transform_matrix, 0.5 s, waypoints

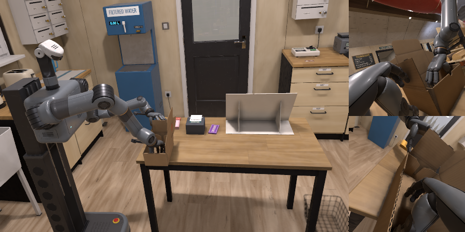R 504 88 818, 1 0 -100, 29 96 1, 69, tips 16 3 123, 27 89 125, 6 87 124, -16 90 121. L 493 280 892, 28 -64 -72, -67 40 -62, 56, tips 17 -11 124, 27 -83 125, 6 -83 125, -16 -83 121. Base. Camera 808 -1218 1725, -12 89 -44, 99 9 -8
right matrix: -0.958 0.285 0.006 0.504 0.285 0.958 0.004 0.088 -0.005 0.005 -1.000 0.818; gripper: 0.069; thumb: 0.016 0.003 0.123; index: 0.027 0.089 0.125; middle: 0.006 0.087 0.124; ring: -0.016 0.090 0.121
left matrix: -0.686 -0.672 0.278 0.493 -0.653 0.402 -0.641 0.280 0.319 -0.622 -0.715 0.892; gripper: 0.056; thumb: 0.017 -0.011 0.124; index: 0.027 -0.083 0.125; middle: 0.006 -0.083 0.125; ring: -0.016 -0.083 0.121
base: 0.000 0.000 0.000

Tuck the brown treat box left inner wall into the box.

right matrix: -0.959 0.282 -0.007 0.500 0.282 0.959 -0.008 0.086 0.004 -0.009 -1.000 0.803; thumb: 0.017 0.004 0.124; index: 0.028 0.090 0.125; middle: 0.006 0.089 0.125; ring: -0.017 0.090 0.121
left matrix: -0.782 -0.549 0.296 0.506 -0.582 0.472 -0.662 0.265 0.223 -0.690 -0.689 0.892; index: 0.027 -0.083 0.124; middle: 0.006 -0.082 0.125
